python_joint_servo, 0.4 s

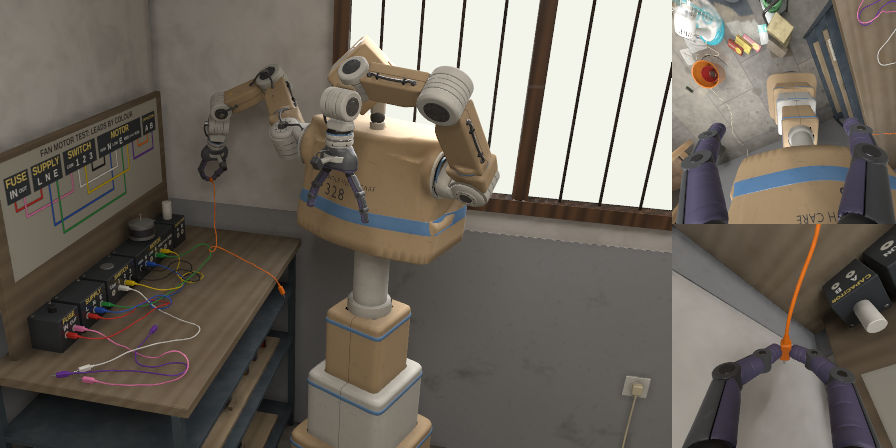R joints 59 140 -101 91 -49 -1 73, -139 -775 234, -18 -39 -90, 90 -43 0, 6, tips 0 -10 146, 0 13 146. L joints 141 5 -91 99 -84 51 -84, 275 69 452, 0 0 -100, 0 -100 0, 126, tips 0 75 146, 0 -74 147. Torso joints 634. Base. Camera 1382 856 981, -75 -54 -38, -59 81 3
right.servo_j([1.022, 2.444, -1.759, 1.595, -0.855, -0.025, 1.272])
right.gripper.move(0.006)
right.move_thumb(0.000, -0.010, 0.146)
right.move_index(0.000, 0.013, 0.146)
left.servo_j([2.460, 0.087, -1.597, 1.722, -1.466, 0.882, -1.468])
left.gripper.move(0.126)
left.move_thumb(0.000, 0.075, 0.146)
left.move_index(0.000, -0.074, 0.147)
torso.move(0.634)
base.move(0.000, 0.000, 0.000)

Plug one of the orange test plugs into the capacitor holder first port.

right.servo_j([0.923, 2.483, -1.635, 1.570, -0.890, 0.089, 1.197])
right.gripper.move(0.000)
right.move_thumb(0.000, 0.006, 0.138)
right.move_index(0.000, -0.011, 0.134)
